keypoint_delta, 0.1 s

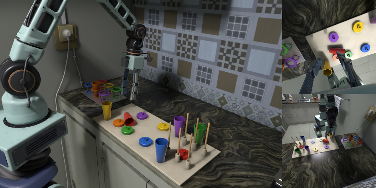R -51 425 941, -11 99 -8, 60 0 -80, 63. Base. Camera 560, 1 42 91, 100 -2 0

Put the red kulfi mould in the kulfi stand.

R511502495496498505475498491 B500500500
